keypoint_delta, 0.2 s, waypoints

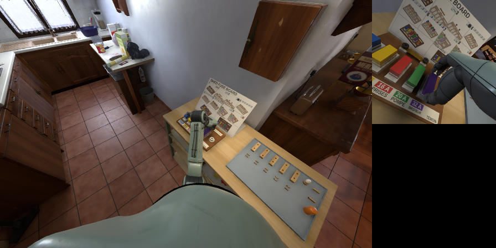R 149 709 550, 0 100 0, 78 0 63, 74, tips 20 11 149, 31 104 150, 8 104 150, -14 52 68. Base. Camera 1614, 0 76 65, 100 0 0

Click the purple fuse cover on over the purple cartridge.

R514477491493499495508499507t500494500i500505500m500505500r500499503
